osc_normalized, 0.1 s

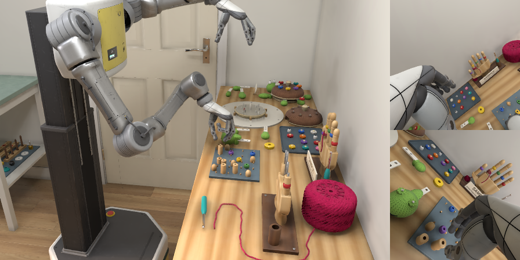R 533 -1 83, 1 -18 -98, 100 7 0, 21, tips 16 32 134, 25 69 135, 7 69 135, -11 44 71. L 556 86 439, 0 0 -100, -100 0 0, 104, tips 9 10 133, 25 -112 135, 6 -113 135, -11 -113 131. Base. Camera 720 -1289 731, -20 88 -43, 98 22 0

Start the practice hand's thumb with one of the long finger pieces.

[0.000, 0.004, -0.055, 0.000, 0.000, 0.000, 0.60, 0.000, 0.000, 0.000, 0.000, 0.000, 0.000, 0.000, 0.000, 0.000, 0.000, 0.000, 0.000, 0.000, 0.000, 0.000, 0.000, 0.000, 0.000, -1.00, 0.000, 0.000, 0.000, 0.000, 0.000, 0.000, 0.000, 0.000, 0.000, 0.000, 0.000, 0.000, 0.000, 0.000, 0.000]
